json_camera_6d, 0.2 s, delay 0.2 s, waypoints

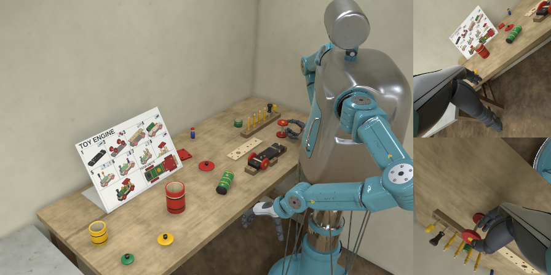R 415 -59 2007, -66 -39 64, 1 85 53, 32, tips 15 23 124, 21 70 125, 4 70 125. L 181 292 1260, 0 85 53, 83 29 -47, 96, tips 15 12 123, 21 -106 124, 4 -106 125. Base. Camera 1092, -1 -85 -53
{"right": {"position": [0.415, -0.059, 2.007], "rotation": [0.747, -0.354, 0.562, 0.007, 0.850, 0.526], "gripper": 0.032, "thumb": [0.015, 0.023, 0.124], "index": [0.021, 0.070, 0.125], "middle": [0.004, 0.070, 0.125]}, "left": {"position": [0.181, 0.292, 1.260], "rotation": [0.555, -0.444, 0.704, 0.832, 0.293, -0.471], "gripper": 0.096, "thumb": [0.015, 0.012, 0.123], "index": [0.021, -0.106, 0.124], "middle": [0.004, -0.106, 0.125]}, "base": [0.000, 0.000, 0.000]}

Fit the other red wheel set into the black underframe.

{"right": {"position": [0.407, -0.064, 2.015], "rotation": [0.747, -0.354, 0.562, 0.007, 0.850, 0.526], "gripper": 0.032, "thumb": [0.016, 0.023, 0.124], "index": [0.021, 0.070, 0.125], "middle": [0.004, 0.070, 0.125]}, "left": {"position": [0.180, 0.292, 1.260], "rotation": [0.547, -0.446, 0.708, 0.837, 0.287, -0.466], "gripper": 0.096, "thumb": [0.015, 0.012, 0.123], "index": [0.021, -0.106, 0.124], "middle": [0.004, -0.106, 0.125]}, "base": [0.000, 0.000, 0.000]}
